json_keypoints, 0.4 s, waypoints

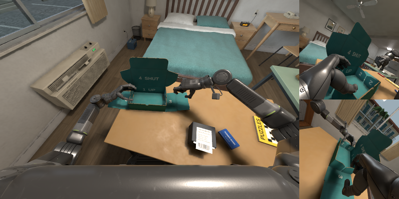R 434 -188 930, 6 20 -98, 28 94 21, 26, tips 16 18 107, 17 75 108, 6 44 74, -10 40 66, -22 39 59. L 476 109 896, -14 -96 -24, -89 23 -39, 63, tips 16 -8 125, 21 -86 125, 4 -86 125, -12 -87 121, -25 -82 110. Base. Head 0 54. Camera 70 -2 1410, 57 0 -82, 0 -100 0
{"right": {"points": [427.2, -211.9, 1047.7, 427.8, -210.1, 925.5, 440.7, -166.5, 935.0], "thumb": [15.8, 18.0, 106.7], "index": [16.6, 75.3, 107.5], "middle": [6.3, 43.6, 73.8], "ring": [-9.9, 40.1, 66.2], "little": [-21.6, 39.1, 59.2]}, "left": {"points": [493.6, 224.2, 925.2, 439.0, 118.9, 879.8, 513.5, 99.4, 912.1], "thumb": [15.8, -7.8, 124.5], "index": [20.8, -86.0, 125.4], "middle": [4.2, -86.5, 125.4], "ring": [-12.4, -87.2, 121.4], "little": [-25.0, -82.4, 109.8]}, "base": [0.0, 0.0, 0.000], "head": [-0.001, 0.943]}

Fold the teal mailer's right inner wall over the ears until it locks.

{"right": {"points": [428.7, -211.9, 1046.5, 429.1, -210.1, 924.3, 442.1, -166.4, 933.9], "thumb": [15.8, 18.1, 106.7], "index": [16.5, 75.5, 107.6], "middle": [6.3, 43.8, 73.7], "ring": [-10.0, 39.9, 65.8], "little": [-21.5, 39.0, 59.5]}, "left": {"points": [491.6, 224.7, 914.5, 437.4, 118.9, 869.9, 511.3, 99.9, 902.0], "thumb": [12.7, -10.5, 124.1], "index": [20.8, -83.0, 125.4], "middle": [4.3, -84.5, 125.5], "ring": [-12.7, -87.2, 121.3], "little": [-27.5, -87.3, 110.0]}, "base": [-0.1, 0.0, 0.000]}
